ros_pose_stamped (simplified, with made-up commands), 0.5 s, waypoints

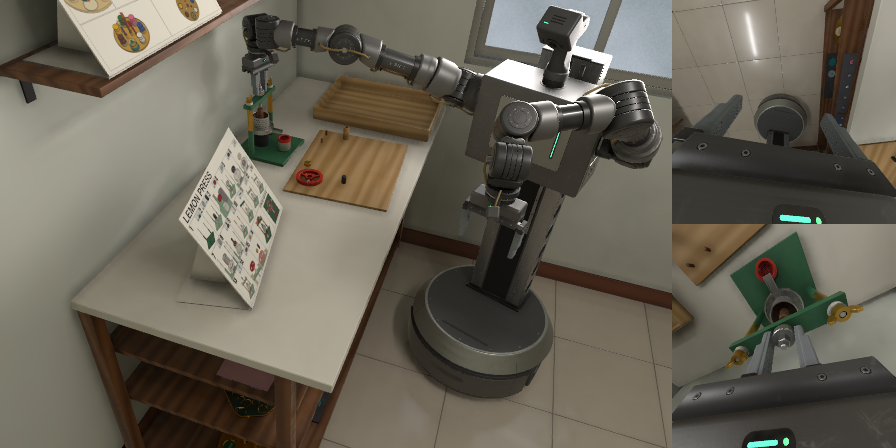R 369 -835 220, 0 1 -100, 100 6 0, 29. L 607 102 234, 0 0 -100, 0 -100 0, 110. Base. Camera 1576 372 1001, -64 -46 -62, -61 79 5
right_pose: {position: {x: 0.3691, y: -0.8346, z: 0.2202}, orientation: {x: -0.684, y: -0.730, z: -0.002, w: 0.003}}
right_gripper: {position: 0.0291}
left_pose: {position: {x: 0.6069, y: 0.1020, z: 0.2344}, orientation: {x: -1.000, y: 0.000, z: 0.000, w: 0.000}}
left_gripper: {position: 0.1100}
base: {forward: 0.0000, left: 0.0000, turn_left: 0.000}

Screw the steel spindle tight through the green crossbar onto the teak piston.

right_pose: {position: {x: 0.3689, y: -0.8341, z: 0.2197}, orientation: {x: -0.784, y: -0.620, z: -0.002, w: 0.002}}
right_gripper: {position: 0.0401}
left_pose: {position: {x: 0.6069, y: 0.1023, z: 0.2342}, orientation: {x: -1.000, y: 0.000, z: 0.000, w: 0.000}}
base: {forward: -0.0001, left: 0.0001, turn_left: 0.000}
